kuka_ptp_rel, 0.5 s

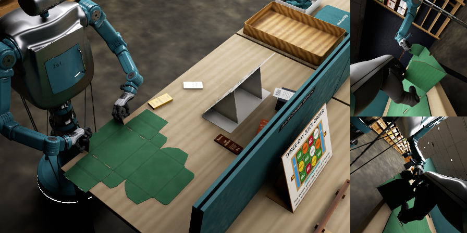R joints 4 24 -14 97 85 -72 -100, 355 -111 852, 24 45 -86, -21 89 41, 28, tips 16 17 106, 16 77 107, 6 44 74. L joints 0 33 -25 105 84 -45 -87, 365 104 852, 36 -37 -86, -5 91 -41, 27, tips 16 -18 106, 16 -76 108, 6 -44 74. Torso joints 382. Base. Camera 1401 -850 2300, -42 57 -71, 78 63 4

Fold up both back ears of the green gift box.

R: PTP_REL {A1 12.73, A2 -1.40, A3 -2.57, A4 -11.17, A5 -10.52, A6 3.61, A7 7.45}
L: PTP_REL {A1 19.95, A2 -3.01, A3 -4.75, A4 -19.02, A5 -1.22, A6 -11.85, A7 -2.39}
